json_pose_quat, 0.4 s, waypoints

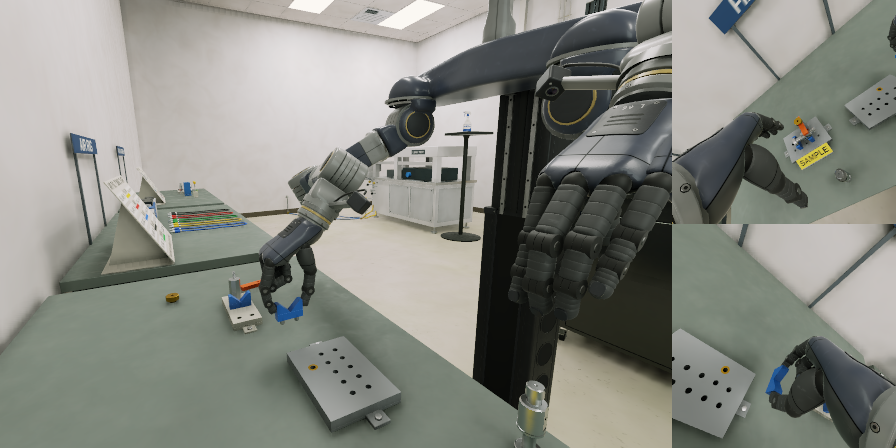R 502 8 941, 0 0 -100, 100 0 0, 24, tips 15 20 124, 16 73 125, 6 45 63, -10 42 57, -22 41 51. L 374 359 1078, 0 0 -100, -100 0 0, 96, tips 15 12 123, 21 -106 124, 4 -106 125, -13 -107 122, -28 -104 102. Base. Camera 660 497 1178, -44 -87 -21, -89 46 -2
{"right": {"position": [0.502, 0.008, 0.941], "rotation": [0.001, 0.707, 0.707, -0.001], "gripper": 0.024, "thumb": [0.015, 0.020, 0.124], "index": [0.016, 0.073, 0.125], "middle": [0.006, 0.045, 0.063], "ring": [-0.010, 0.042, 0.057], "little": [-0.022, 0.041, 0.051]}, "left": {"position": [0.374, 0.359, 1.078], "rotation": [0.001, 0.707, -0.707, -0.001], "gripper": 0.096, "thumb": [0.015, 0.012, 0.123], "index": [0.021, -0.106, 0.124], "middle": [0.004, -0.106, 0.125], "ring": [-0.013, -0.107, 0.122], "little": [-0.028, -0.104, 0.102]}, "base": [0.000, 0.000, 0.000]}

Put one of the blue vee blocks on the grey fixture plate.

{"right": {"position": [0.469, 0.103, 0.935], "gripper": 0.009, "thumb": [0.016, 0.033, 0.122], "index": [0.017, 0.060, 0.122], "middle": [0.006, 0.045, 0.062], "ring": [-0.010, 0.042, 0.056], "little": [-0.021, 0.041, 0.051]}, "left": {"rotation": [0.001, 0.707, -0.707, 0.000]}}
